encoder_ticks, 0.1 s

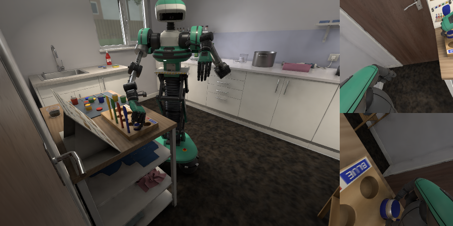R joints 48 4 -34 49 38 -47 -53, 665 -53 905, 37 -19 -91, 46 89 0, 25, tips 15 19 124, 16 73 125, 6 45 63, -10 43 56, -22 42 51. L joints 19 40 0 132 39 -104 27, 420 267 1127, 0 0 -100, -100 0 0, 96, tips 15 12 123, 21 -106 124, 4 -106 125, -13 -107 122, -28 -104 102. Torso joints 376. Base. Camera 1315 304 1347, -86 -22 -46, -23 97 -3
2597,2093,1663,2600,2479,1517,1439,25,15,19,124,16,73,125,6,45,63,-10,43,56,-22,42,51,2262,2507,2052,3554,2496,865,2351,96,15,12,123,21,-106,124,4,-106,125,-13,-107,122,-28,-104,102,376,0,0,2048

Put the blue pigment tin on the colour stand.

2556,2144,1668,2729,2468,1456,1480,31,15,12,124,16,80,125,6,44,67,-10,41,58,-21,42,51,2263,2507,2051,3556,2495,863,2352,96,15,12,123,21,-106,124,4,-106,125,-13,-107,122,-28,-104,102,376,0,0,2048
